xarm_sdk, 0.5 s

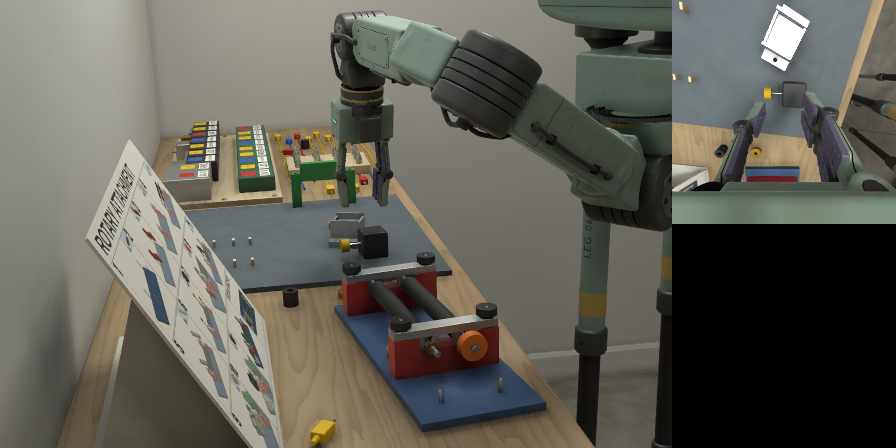R 395 -366 116, -7 -14 -99, -90 44 0, 46. Base. Camera 1323 672 483, -62 -73 -29, -76 65 -5
arm.set_servo_cartesian([395.3, -365.9, 116.1, 179.9, -8.8, -116.1])
arm.set_gripper_position(322)
base.move(0.0, 0.0, 0.0)

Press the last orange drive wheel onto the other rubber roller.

arm.set_servo_cartesian([337.8, -478.9, 105.1, 180.2, 8.0, -115.9])
